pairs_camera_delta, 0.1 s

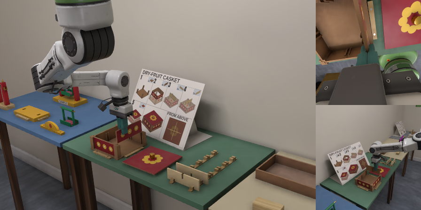R -145 108 1718, 6 93 36, 74 20 -64, 5. Base. Camera 810, -6 -93 -35

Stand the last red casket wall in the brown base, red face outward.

position x=+0 y=+2 z=+1 grip=-5 | base forward=+0 left=+0 turn_left=+0.0
